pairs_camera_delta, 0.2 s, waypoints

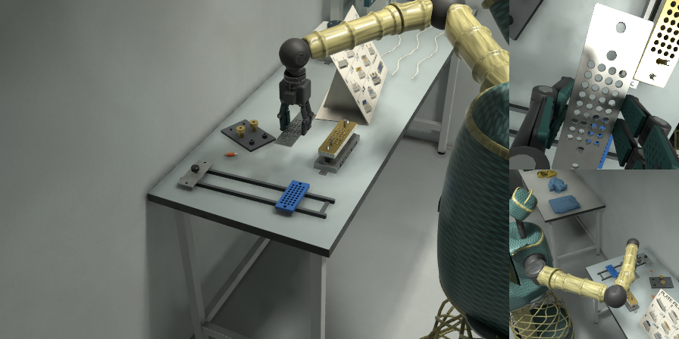R 123 -135 1848, 5 81 58, 89 23 -39, 56. Base. Camera 1140, -5 -81 -58

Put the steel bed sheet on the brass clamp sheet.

position x=+47 y=-19 z=+18 rotation rx=+0.3 ry=+0.6 rz=-0.1 grip=-9 | base forward=+0 left=+0 turn_left=+0.0
